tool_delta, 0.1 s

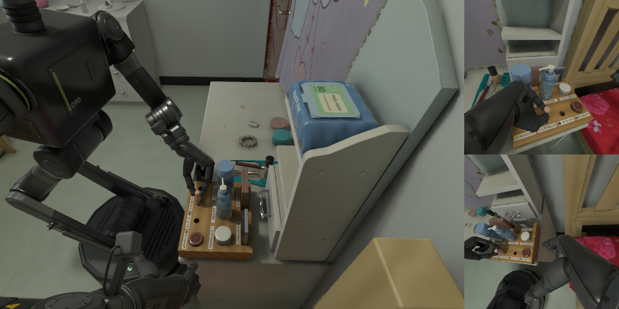R -127 475 188, -27 62 74, 86 49 -10, 96, tips 15 -12 123, 21 106 124, 4 106 125, -13 107 122, -28 104 102. L -91 550 408, -3 76 -65, -100 -2 3, 1, tips 15 -34 124, 16 -56 126, 6 -44 66, -10 -41 58, -22 -41 53. Base. Camera 639, 0 71 71, 100 0 0

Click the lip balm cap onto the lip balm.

R500500500 L496499504500499500499t502485495i503516494m500500498r500500499l500499498 B500500500
